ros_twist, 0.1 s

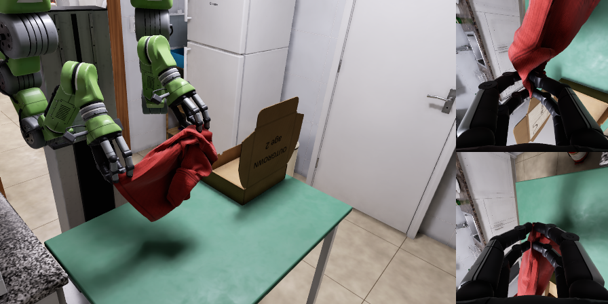R 438 -169 283, 61 -1 -80, -80 0 -61, 0, tips 18 -5 147, 18 11 147, -18 8 147, -18 -9 147. L 441 89 337, 65 12 -75, -76 5 -65, 2, tips 19 0 146, 18 -18 147, -18 -9 148, -18 7 147. Base. Camera 1081 -524 747, -57 67 -48, 73 68 7

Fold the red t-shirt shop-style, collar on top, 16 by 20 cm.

right_twist: {linear: {x: 0.029, y: -0.002, z: 0.083}, angular: {x: 0.08, y: -0.13, z: 0.00}}
right_gripper: {position: 0.000}
right_thumb: {thumb_x: 0.000, thumb_y: 0.000, thumb_z: 0.000}
right_index: {index_x: 0.000, index_y: 0.000, index_z: 0.000}
right_middle: {middle_x: 0.000, middle_y: 0.000, middle_z: 0.000}
right_ring: {ring_x: 0.000, ring_y: 0.000, ring_z: 0.000}
left_twist: {linear: {x: 0.020, y: -0.006, z: 0.087}, angular: {x: 0.09, y: -0.22, z: -0.01}}
left_gripper: {position: 0.000}
left_thumb: {thumb_x: 0.000, thumb_y: 0.000, thumb_z: 0.000}
left_index: {index_x: 0.000, index_y: 0.000, index_z: 0.000}
left_middle: {middle_x: 0.000, middle_y: 0.000, middle_z: 0.000}
left_ring: {ring_x: 0.000, ring_y: 0.000, ring_z: 0.000}
cmd_vel: {linear: {x: 0.000, y: 0.000}, angular: {z: 0.00}}
